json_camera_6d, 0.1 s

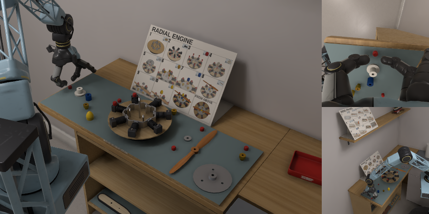R -403 -109 1681, -1 81 58, 59 -47 66, 27, tips 0 -26 158, 30 125 157, 0 24 160, -30 124 157. Base. Camera 1844, 1 -81 -59
{"arm": {"position": [-0.403, -0.109, 1.681], "rotation": [-0.810, -0.348, 0.472, 0.587, -0.470, 0.659], "gripper": 0.027, "thumb": [0.000, -0.026, 0.158], "index": [0.030, 0.125, 0.157], "middle": [0.000, 0.024, 0.160], "ring": [-0.030, 0.124, 0.157]}, "base": [0.000, 0.000, 0.000]}

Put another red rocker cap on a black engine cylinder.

{"arm": {"position": [-0.403, -0.091, 1.695], "rotation": [-0.810, -0.348, 0.472, 0.587, -0.472, 0.658], "gripper": 0.016, "thumb": [0.000, -0.020, 0.158], "index": [0.030, 0.124, 0.158], "middle": [0.000, 0.019, 0.160], "ring": [-0.030, 0.124, 0.157]}, "base": [0.000, 0.000, 0.000]}
